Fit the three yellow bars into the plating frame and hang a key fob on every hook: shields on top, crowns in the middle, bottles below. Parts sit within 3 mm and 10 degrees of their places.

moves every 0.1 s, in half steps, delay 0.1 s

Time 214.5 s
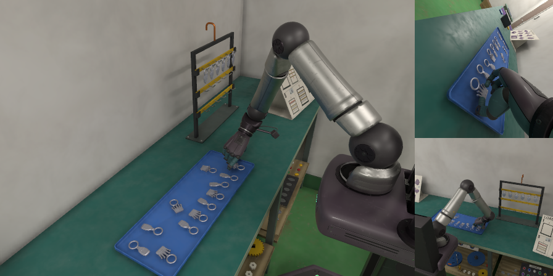C533 R521675476472595510450495413016t517526607i517568607m507545563r490542556l478542551e557550454

R522456573459570524500
R524460580458572525500
R524460587456572527500
R526462591458572528500
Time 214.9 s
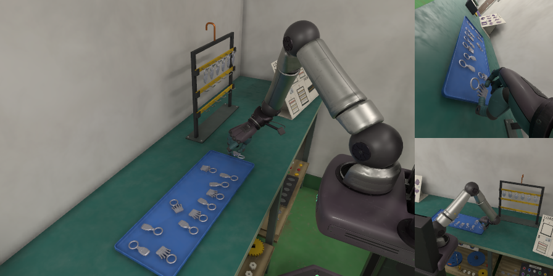C533 R524668487463593502425471441016t517526607i517568607m507545563r490542556l478542551e567552461

R528462598458572528500
R530462602456572527500
R531462607456572527500
R533462611456572527500e562516528
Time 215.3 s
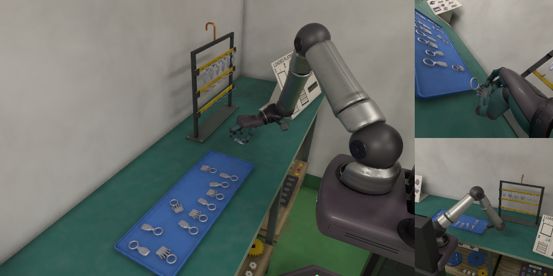C533 R528661502449586498415449484016t517526607i517568607m507545563r490542556l478542551e578555468

R532460619457570530500
R531456623457570530500
R532454629457570530500
R532454631455570528500
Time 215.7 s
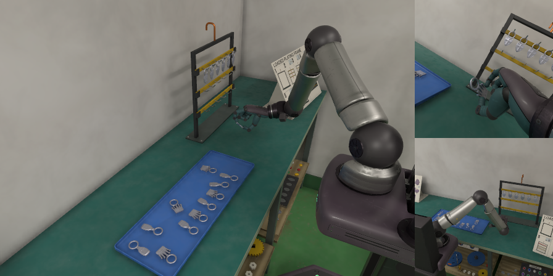C533 R532655522435576500428438531016t517526607i517568607m507545563r490542556l478542551e587557472

R531452633455570531500
R530452634455568531500
R529450636455568531500
R524450635454568533500
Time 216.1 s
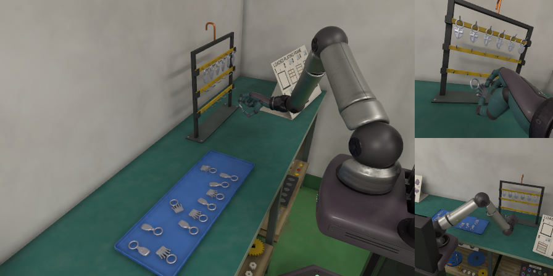C533 R537647544425565509458442570016t517526607i517568607m507545563r490542556l478542551e592558474

R521450633456568534500
R518450627455568536500
R511452620455568536500
R506454613456568534500
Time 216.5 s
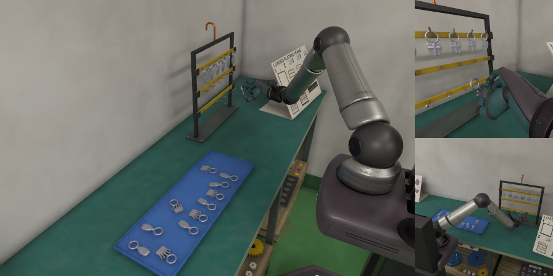C533 R540639567419554523499459591016t517526607i517568607m507545563r490542556l478542551e594558474

R497458599459562534500
R490464581464556530500
R483474561470544525500
R477482543479532517500
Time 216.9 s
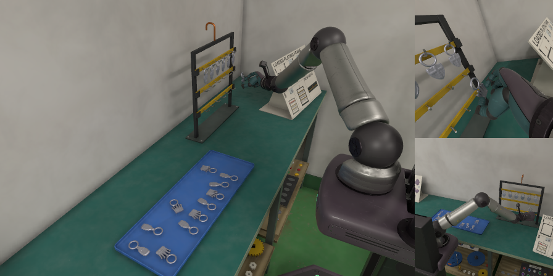C533 R541632586420546540538486592015t517526607i517568607m507545563r490542556l478542551e590559474

R478488526487518510500
hold
hold
R498498499500502500500
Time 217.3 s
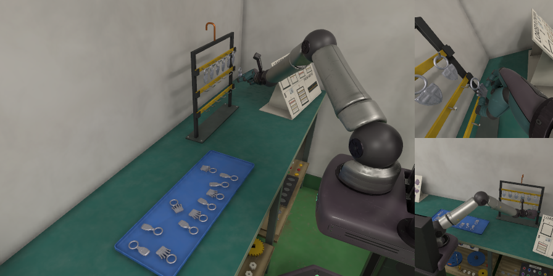C533 R538630592423543546551498586015t517526607i517568607m507545563r490542556l478542551e584560473

hold
hold
hold
hold
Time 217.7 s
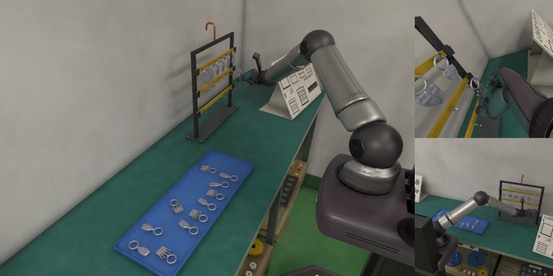C533 R538630592423544547551498586015t517526607i517568607m507545563r490542556l478542551e583560473

hold
hold
R501496496
hold
hold
R501496496
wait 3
R486498505501498498500
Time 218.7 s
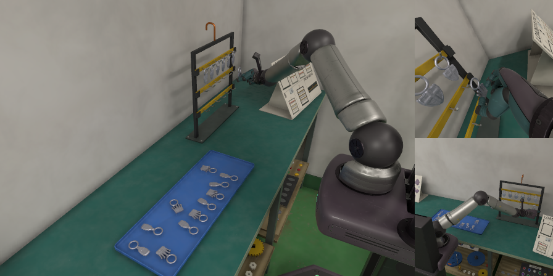C533 R538629592423544547551498586015t517526607i517568607m507545563r490542556l478542551e583560473

R473500512502496497500
R463506515
R467510513
R474516510
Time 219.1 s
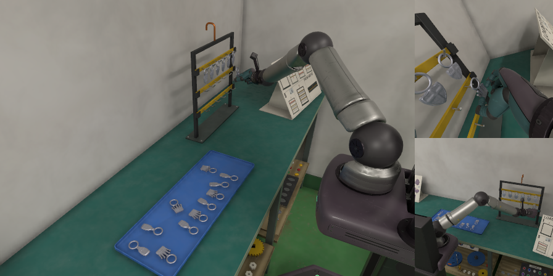C533 R535630594423544546550497587015t517526607i517568607m507545563r490542556l478542551e582563474

R481520508
R489522504
R494520501
R498514499
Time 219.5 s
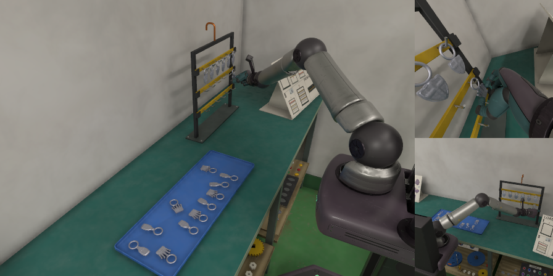C533 R531633595423544546550497587015t517526607i517568607m507545563r490542556l478542551e579567475

Rt500512495i502487494r500501499
hold
hold
hold
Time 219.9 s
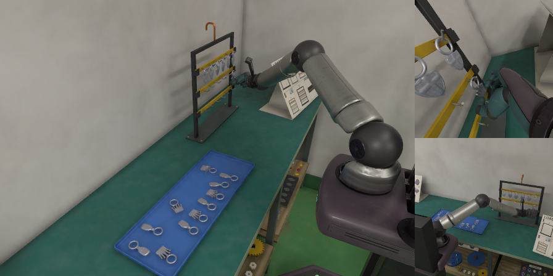C533 R531635596423544546550496587015t517526606i517567607m507545563r490543556l478542550e578569476

Rt500511496i502489495
Rt500512495i502488494
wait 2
Rt500506498i501494498
Rt500500501i500499500
Rt500498500i500502500
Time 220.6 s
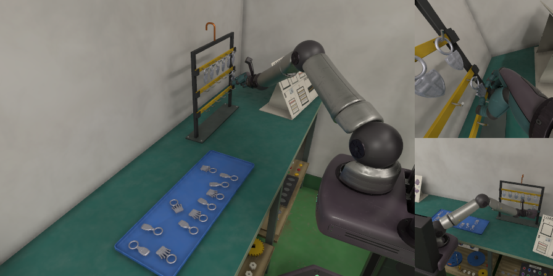C533 R531635596423544546550496587015t517526606i517568607m507545563r490543556l478542550e578569476

Rt500496501i500504500
Rt500497500m500499502r500499502l500499501
Rm500499506r500499504l500499503
Rm500498507r500497504l501498506
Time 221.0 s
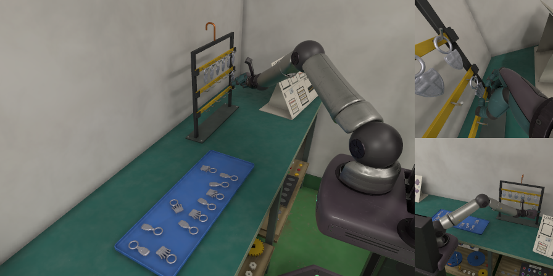C533 R531636596423544546550497587019t517523607i517571607m507544563r490543556l478542551e578569476

Rm500499507r500499505l501499504
Rm500500505
Rm500501504r500500502l500500502
Rr500500502
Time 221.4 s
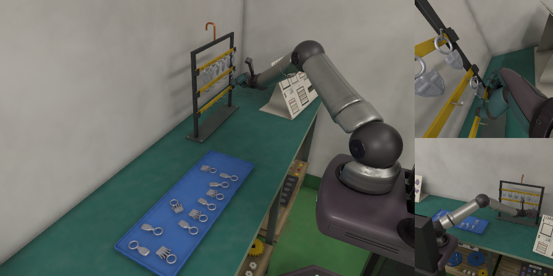C533 R531636596423544546550496587019t517523607i517571607m507543571r490540561l478540556e578569476

Rr500500502
Rr500500502l500500502
Rr500500502
R502496497r500500502
R509496492l501499501
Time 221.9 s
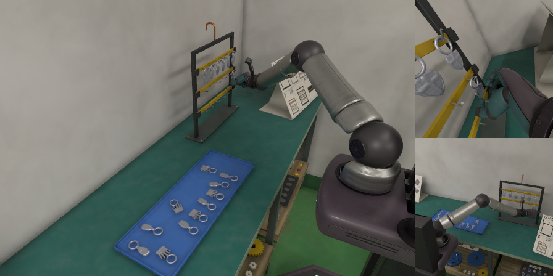C533 R531635596423544546550496587020t517523607i517571607m507544574r490540565l478540559e578569476

R515496487503498500500t499498499i499502500
R523496477506492495500
R527500465513484490500
R523502447520468480500
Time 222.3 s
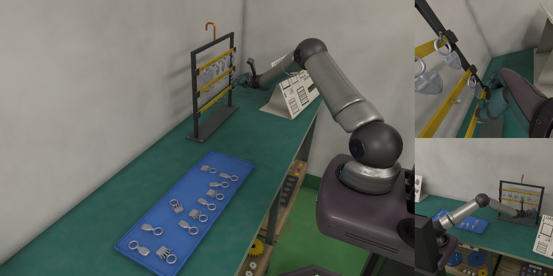C533 R533635594423544545548494588022t516521606i517573607m507544574r490540566l479539560e580567476

R514504430529454472500e553476500
R503506414536444467500
R494508404540438465500
R486510398541434463500
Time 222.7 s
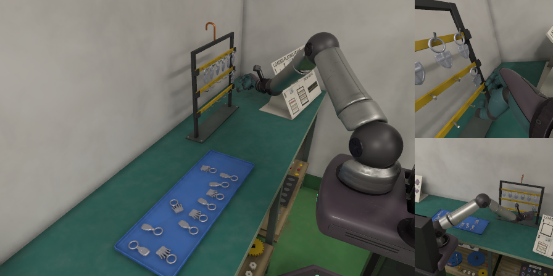C533 R535636583421550534523473594023t516521606i516573607m507544574r490540566l479539560e588563475

R481514391542432462500
R476514388542432462500
R472516382543432465500
R468518379543432465500
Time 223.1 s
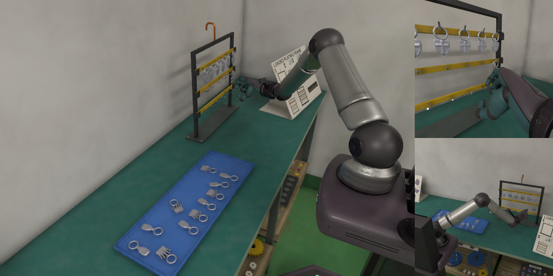C533 R532639565423561518481451585023t516521606i516573607m507544574r490540566l479539560e590560474

R463520375543432465500
R456520370544432466500
R452522366543432467500
R450524362543430467500
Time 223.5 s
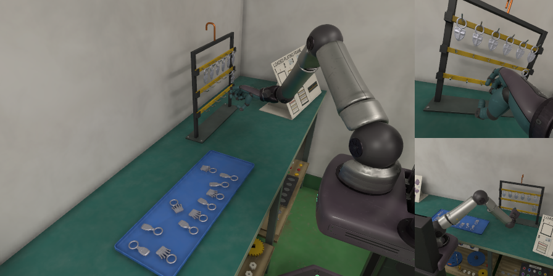C533 R526643545432573507443441558023t516521606i516573607m507544574r490540566l479539560e587556472

R447528360542430469500
R444530360542430469500
R441532361542430472500
R440534362542428472500
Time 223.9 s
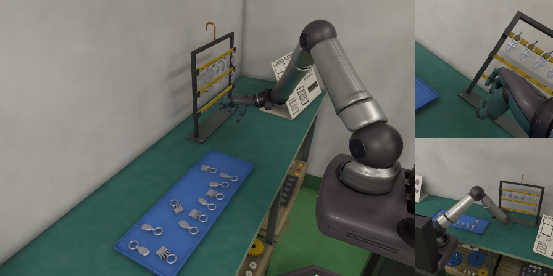C533 R518648522444583502418445517023t516521606i516573607m507544574r490540566l479539560e580552467

R440534365541426473500
R439536369541426473500
R442538376540426475500e437490457
R443540385538426477500
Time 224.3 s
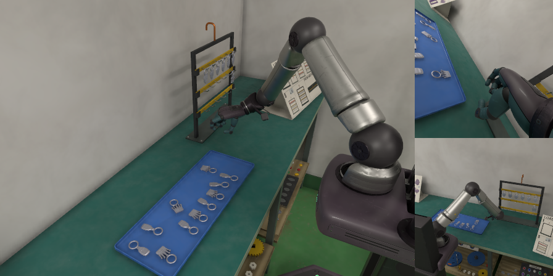C533 R508654500457590502414459470023t516521606i516573607m507544574r490540566l479539560e570549461

R447542393538426477500
R449542402537428478500
R455544412536430480500
R461544427532434482500
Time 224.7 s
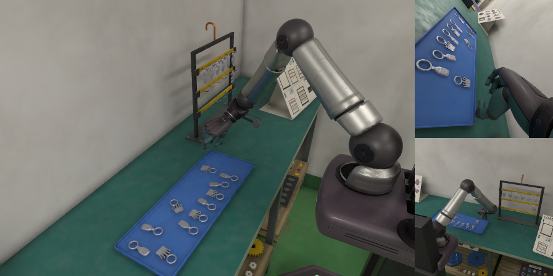C533 R499662483467594507431481430023t516521606i516573607m507544574r490540566l479539560e559549454

R469542443528444484500
R479538461520458488500
R488534476512474491500
R495522486
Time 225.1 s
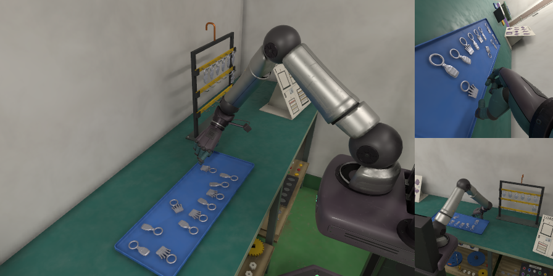C533 R495668475472595511453497412023t516521606i516573607m507544574r490540566l479539560e549552447

hold
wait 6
R502500501
hold
hold
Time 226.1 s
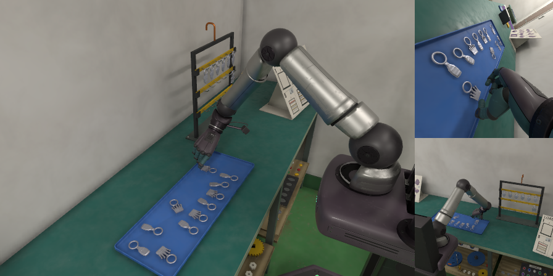C533 R494671473474596512458500409023t516521606i516573607m507544574r490540566l479539560e547553447

R502500501
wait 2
R503512500500498500500
R501524498500496500500
R501534498
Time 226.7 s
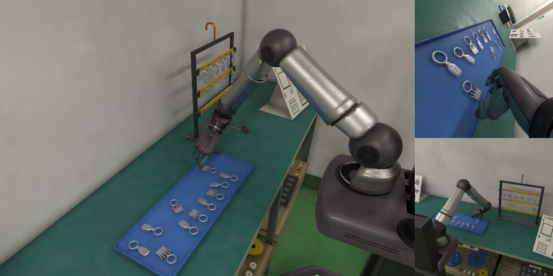C533 R494672474473596512458500409023t516521606i516573607m507544574r490540566l479539560e547554447

R501534498502496501500
R503528500
R503520500
R502512501500500500500
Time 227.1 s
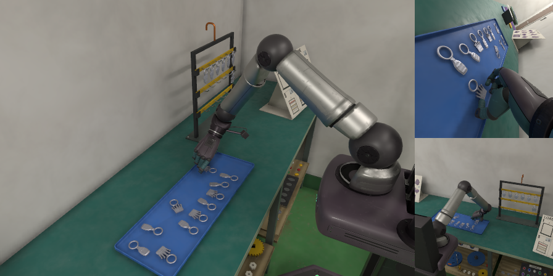C533 R494677474473596512460500408023t516521606i516573607m507544574r490540566l479539560e545558449

hold
hold
Rt501505500i501496501
Ri500496501
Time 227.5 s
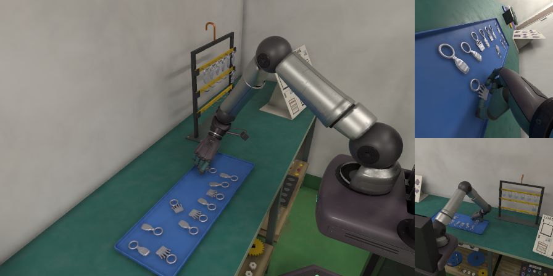C533 R494678474473596511460500408022t516521606i517573607m507544574r490540566l479539560e545559449

R503504500
Rt500501500i500496501
Ri500498500
Rt500505498i501493498m500500497r500500497l500501498
Rt501510496i502490496l501500497
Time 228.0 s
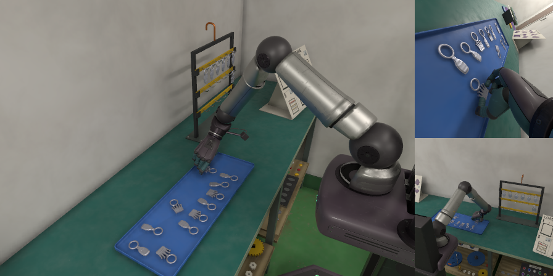C533 R494678473473596511460499408017t517524606i517569607m507544574r490540566l479539560e545559449

Rt501511496i502489496m500500497r500500497l501500497
Rt502512496i502488496m500500497r500500497l501500498
Rm500500497r500500497l501500498
Rm500500497r500500497l500500498
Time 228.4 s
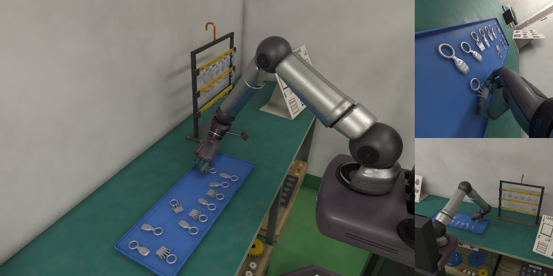C533 R494679474473596511460500408016t517526606i517569606m507544570r490540562l479539556e545559449

Rt501512496m500500497r500500497l500500498
hold
Rm500500497r500501497l500501498
hold
hold
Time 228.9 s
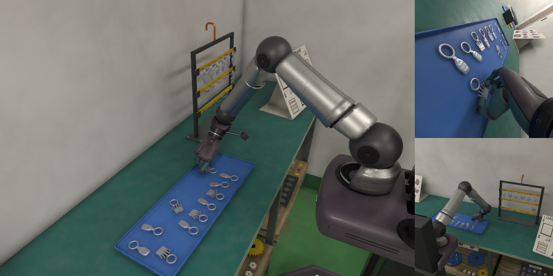C533 R494678474473596512460500408015t517526606i517569606m507544565r490541558l479540553e545559449

R505490504499504502500m500501498r500501499l500501499
R505474509495510504500e519484508
R514456521488528509500
R520442533479544514500r499501499l500501499
R528438545470560520500
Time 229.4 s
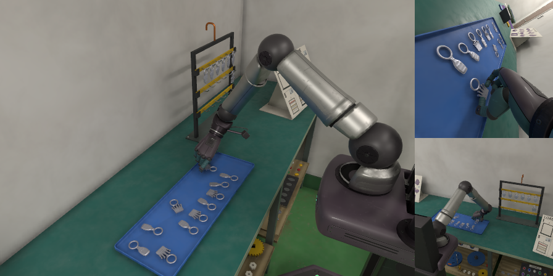C533 R494675475472595511455497411016t517526606i517568607m507545563r490542557l478541552e547557450

R533438556464568523500
R538440565462574526500
R542442570460576525500
R544444574460576525500
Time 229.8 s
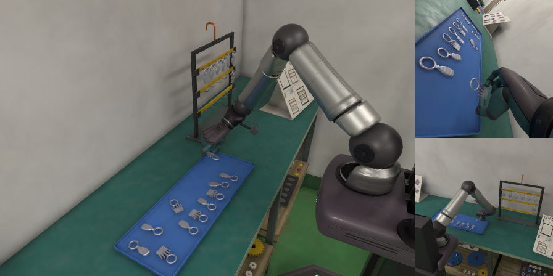C533 R499666483464593505428476435016t517526606i517568607m507545563r490542556l478542551e558552456

R544446580460576525500
R546448584461576528500
R550448589461574528500
R553450594460574529500e567492524
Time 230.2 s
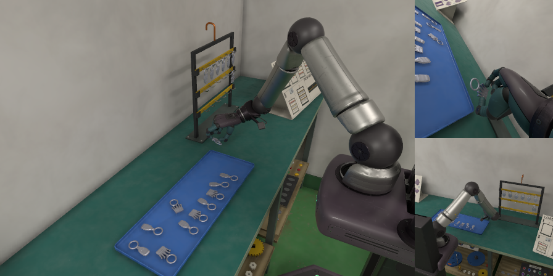C533 R505656496453588502414454478016t517526606i517568607m507545563r490542556l478542551e570549461

R554450600458572528500e564494519
R555450606458572528500
R555450611457572530500
R556452617458572531500
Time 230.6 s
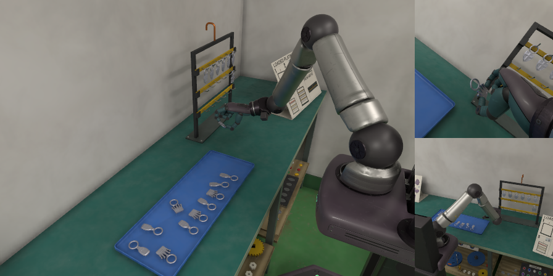C533 R513648512441580504423442525016t517526606i517568607m507545563r490542556l478542551e580548464

R556454620457572533500
R556456624459570534500
R554458626457570535500
R552460626456568537500
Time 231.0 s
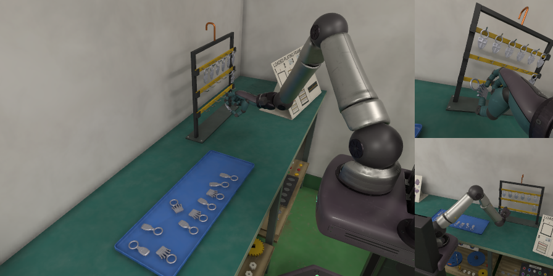C533 R522640532430571512452442566016t517526606i517568607m507545563r490542556l478542551e587547465

R548464624456568537500
R542468621457566540500
R536472617457566540500
R528476610457566543500
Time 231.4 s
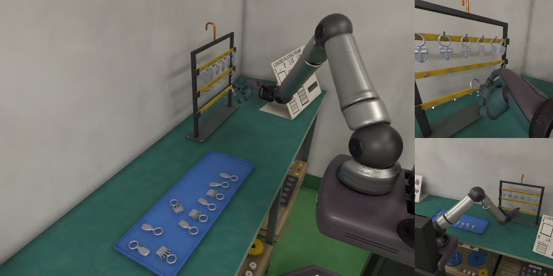C533 R530634554423559524494456590016t517526606i517568607m507545563r490542556l478542551e590548467

R520480602458564541500
R508484587462558539500
R498488572467550533500
R488492551476536524500
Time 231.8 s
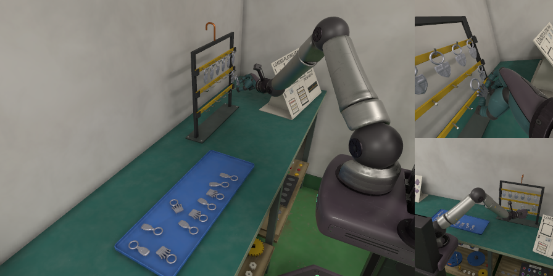C533 R534630572421548539534482592016t517526606i517568607m507545563r490542556l478542551e589551468

R481494534485524516500
R484496518
hold
R497498500499502502500
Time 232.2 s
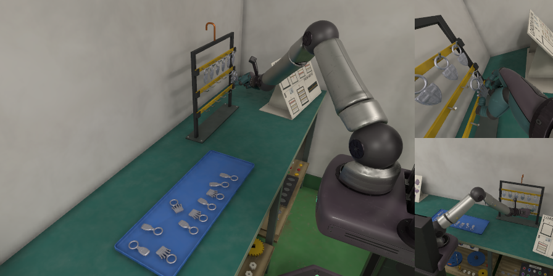C533 R532629580423544547551497586016t517526606i517568607m507545563r490542556l478542551e582553468

hold
hold
hold
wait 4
R501498496
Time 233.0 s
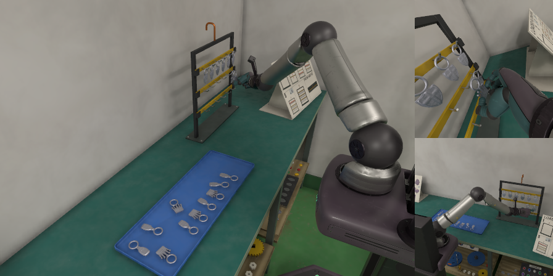C533 R531630580423544547551498586016t517526606i517568607m507545563r490542556l478542551e581553468

hold
hold
R500496497
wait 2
R486496505500494500500
R473496512500488500500
R467502517
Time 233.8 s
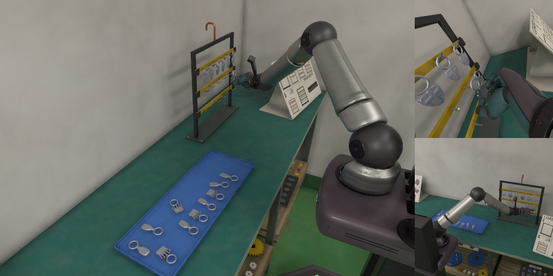C533 R530629580422544546550498587016t517526606i517568607m507545563r490542556l478542551e581553468

R469508517
R474516510
R479520507502498501500
R488522503
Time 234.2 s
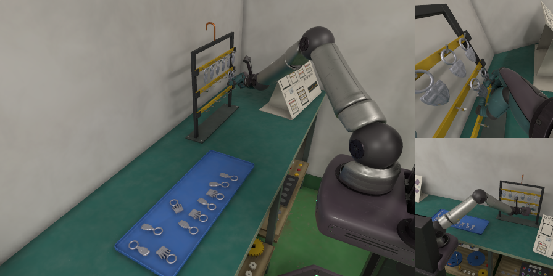C533 R525631583421544543547498588016t517526606i517568607m507545563r490542556l478542551e581558471

R494522501
hold
R501508498
hold
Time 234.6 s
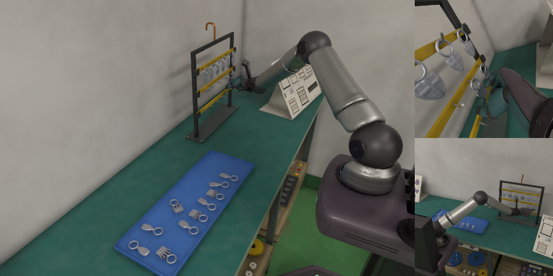C533 R524635584420543542546498589016t517526606i517568607m507545563r490542556l478542551e581561473

hold
hold
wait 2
Rt501509496i501491497r500501500
Rt500503499i500497499r500501500
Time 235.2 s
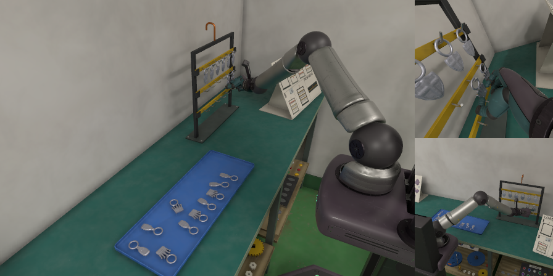C533 R524635584420543542546498589015t517526606i517568607m507545563r490542556l478542551e581561473

Rt500499500i500501500r500499500
Rt499497501i499503500r500499500
Ri500503500
Rt500497500m500499504r500499502l500499501
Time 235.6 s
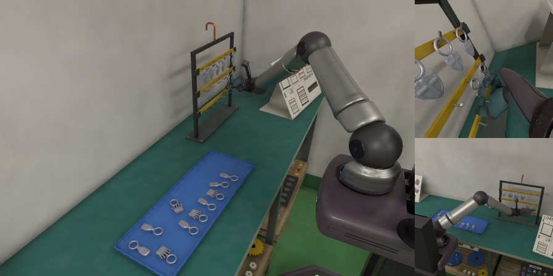C533 R524635584420543542546498589017t517525607i517569607m507545563r490542556l478542551e581562473

Rt500499499i500501500m500499506r500499506l501498505
Rm500500506r500499505l500499504
Rm500500506l501498504
Rm500500505r500500502l501498503
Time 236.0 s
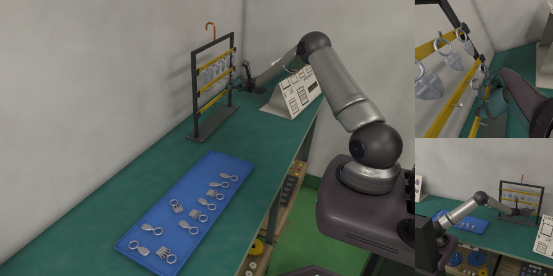C533 R524635584420543542546498589020t517523606i517571607m507544568r490541561l478540555e581562473

Rr500500502l501499503
Rm500500502r500500502l500500503
Rr500500502
R505496494r500500502
R511496489r500500502
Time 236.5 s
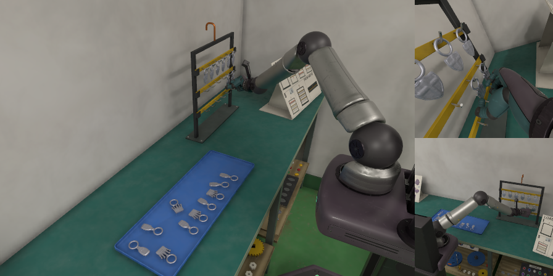C533 R524635584420543542546498589020t517523606i517571607m507544574r490540564l478539559e581562473

R520496480502496497500t500498500i500502500
R527500468506490492500
R528504451516478482500
R524510427528464474500t499499500
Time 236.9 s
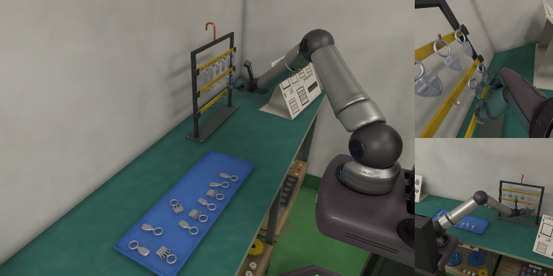C533 R526635581420544542545496589022t517521606i517573607m507544574r490540566l478539559e583559473

R514512407537452465500e542476495
R505518390541444461500e530476490
R496518378542440459500
R492522370543438460500
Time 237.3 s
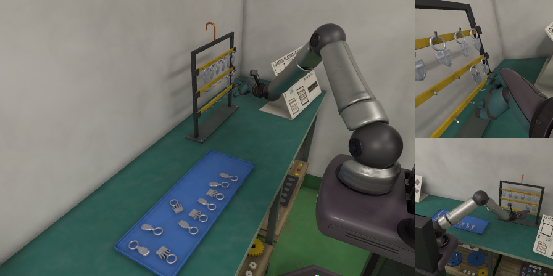C533 R529637568421552532521474594023t516521606i517573607m507544574r490540566l478539559e590555472

R487524363543438460500
R483526358545438462500
R477526353545438462500
R474526351545436462500
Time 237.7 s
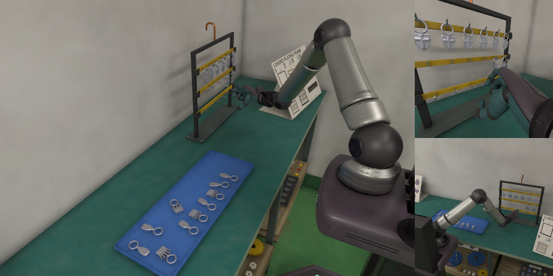C533 R528642547425564520481451585023t516521606i517573607m507544574r490540566l478539559e591551469

R469528347544436463500
R468528346543436465500
R465528343540438465500
R463528345539438467500
